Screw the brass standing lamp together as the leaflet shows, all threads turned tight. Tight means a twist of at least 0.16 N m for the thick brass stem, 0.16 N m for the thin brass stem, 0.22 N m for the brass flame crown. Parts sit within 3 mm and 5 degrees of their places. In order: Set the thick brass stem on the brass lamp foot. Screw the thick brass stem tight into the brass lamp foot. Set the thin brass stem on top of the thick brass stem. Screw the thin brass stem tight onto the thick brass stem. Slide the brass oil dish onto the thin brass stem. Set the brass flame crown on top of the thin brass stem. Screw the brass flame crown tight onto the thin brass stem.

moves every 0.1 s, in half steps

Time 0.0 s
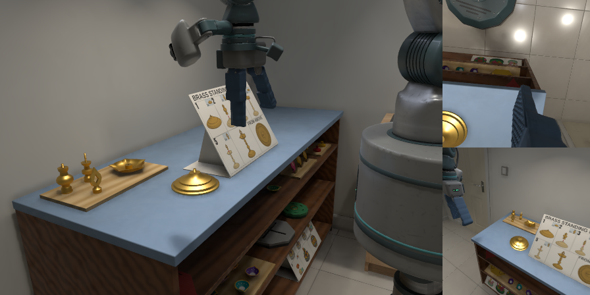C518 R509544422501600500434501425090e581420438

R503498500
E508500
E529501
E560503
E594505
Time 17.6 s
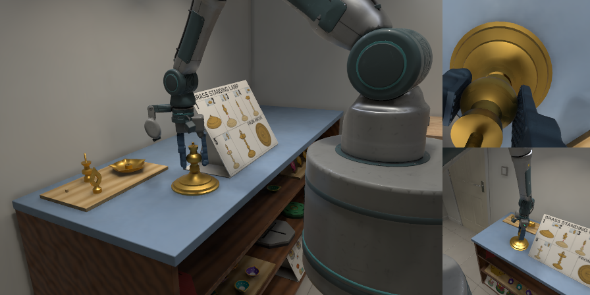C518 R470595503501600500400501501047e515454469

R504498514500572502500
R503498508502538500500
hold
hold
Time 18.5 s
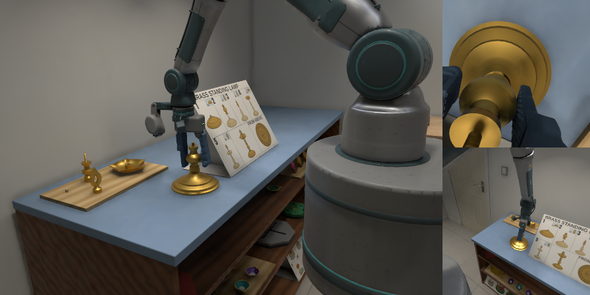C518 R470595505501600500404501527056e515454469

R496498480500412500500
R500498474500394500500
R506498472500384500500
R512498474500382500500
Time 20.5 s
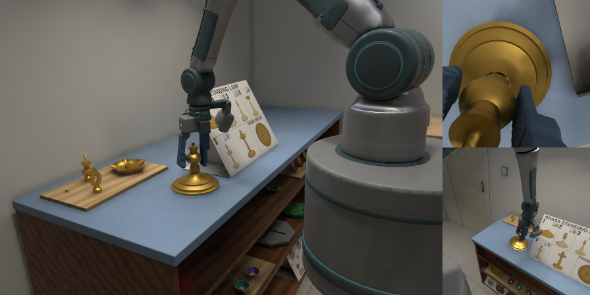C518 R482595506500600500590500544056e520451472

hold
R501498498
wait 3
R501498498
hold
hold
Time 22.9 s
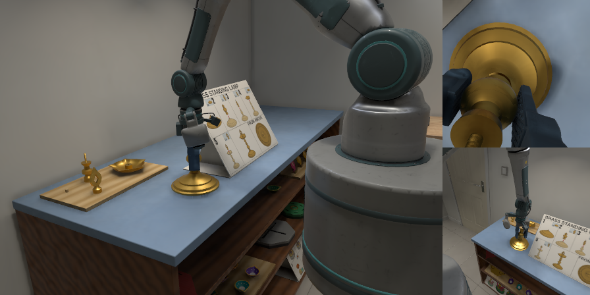C518 R476596497501600500496500400047e517450467

R474498500500616502500
R475498506500616502500
R478498510499614503500
R481496514499614503500
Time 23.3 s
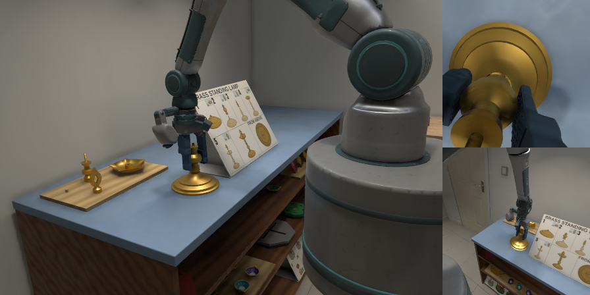C518 R472596499501600499424500435047e515452467

R485498519500616503500
R490498522501616503500
R495498522502610501500
R500498520502600502500
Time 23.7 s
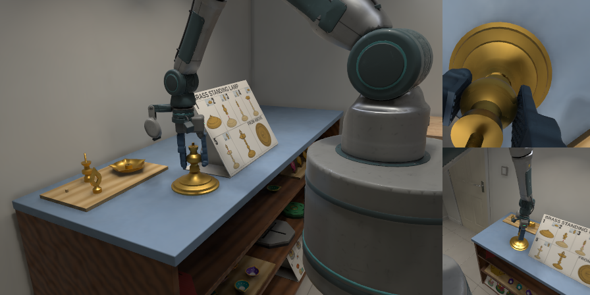C518 R470596503501600499400501509047e515454469

R502498514500574502500
R501498508500538502500
hold
hold
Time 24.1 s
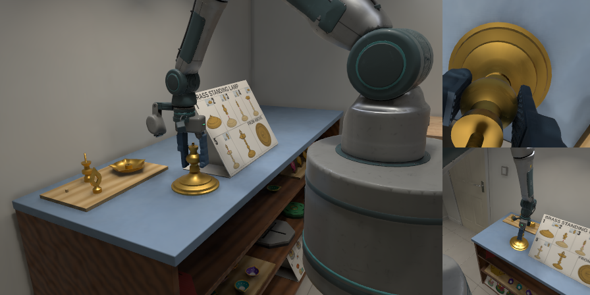C518 R471596505500600499406500534047e515455470

hold
R500498500502500499509
R499498498502496499500
R495498493500470500500
R495498487500440500500
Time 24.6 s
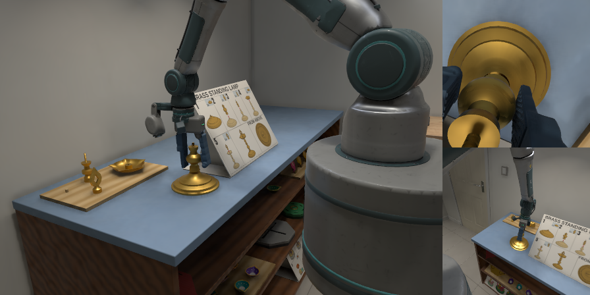C518 R470596505500600500404500527056e515455470

R496496478500412500500
R500496474500392500500
R506498472500384500500
R512498474500382500500
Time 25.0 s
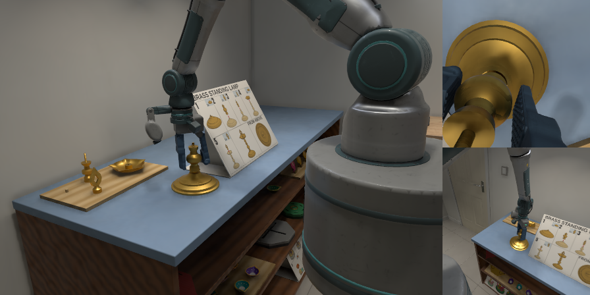C518 R470596500500600500409500458056e514454467

R520498476500382500500
R524496481500382500500
R528498486500382500500
R530498492500382500500
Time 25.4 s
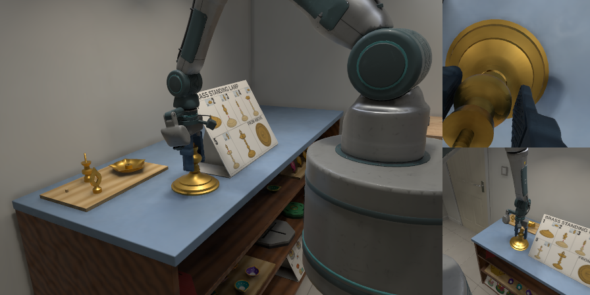C518 R474596496500600500471500404056e515451466

R529498499500382500500
R529496506500382500500
R529498510500382498500
R527498514503382499500
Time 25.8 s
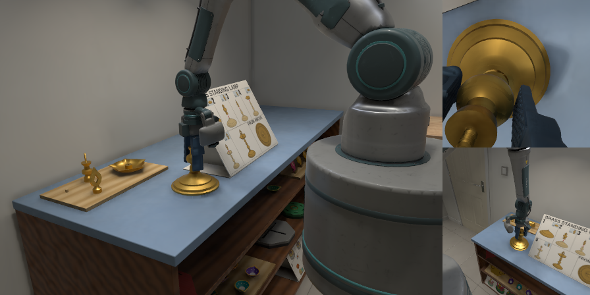C518 R480596497500600500552500414056e518449467

R521498520503382499500
R516496524501382499500
R511498526502382499500
R505498526500384500500
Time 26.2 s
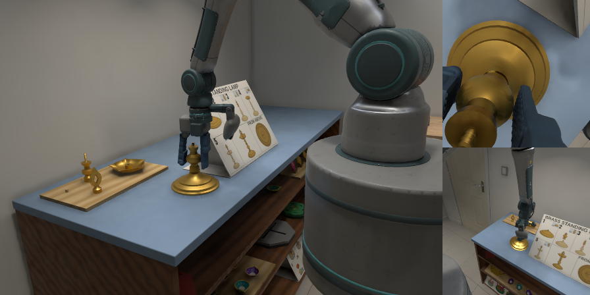C518 R483596502500600500598500482056e520450470

R496498523500392500500
R492498518502406500500
R494498511502442500500
hold
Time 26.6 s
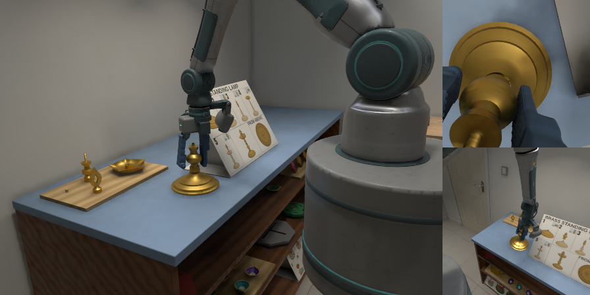C518 R482596506500600500590500544056e520451472

R501496498500496500500
hold
hold
R501498498500502500489
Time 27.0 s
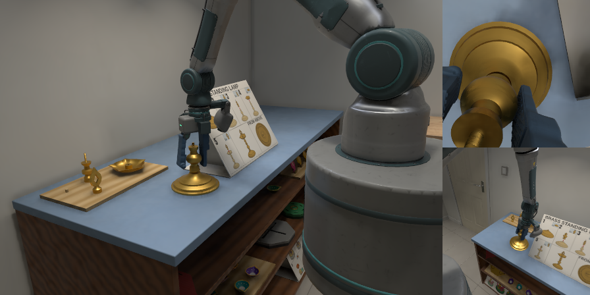C518 R482596506500600500589500546056e520451472

hold
hold
hold
R501498498500506500500
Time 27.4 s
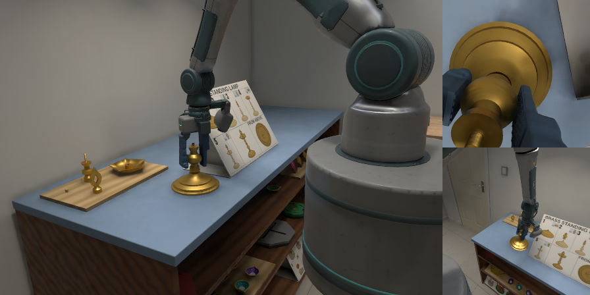C518 R482596506500600500589500545047e520451472

R504498491500536500500
R505498485500572500497
R504496478500598500500
R501496476500610500500
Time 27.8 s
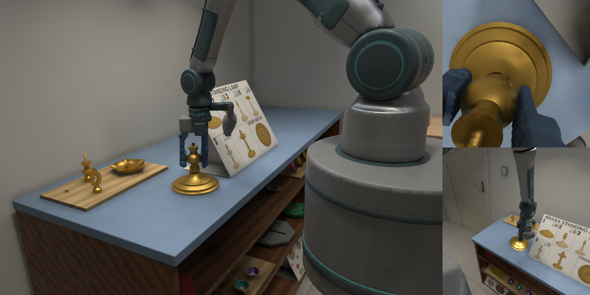C518 R482596503500600501600500503047e520450470

R497496474500614502500
R492496475498616502500
R487496477498616501500
R482496481498616501500
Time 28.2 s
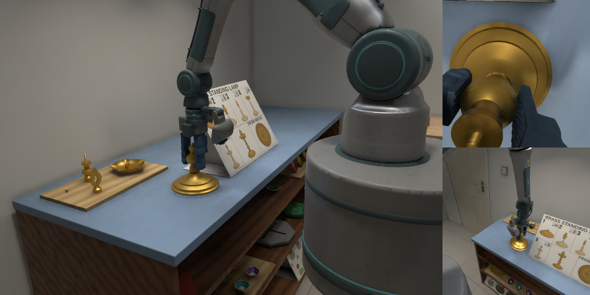C518 R480596498501600501563500422047e518450468

R479498485499616501500
R477498488498616503500
R477498493499614504500
R476498498500614502500
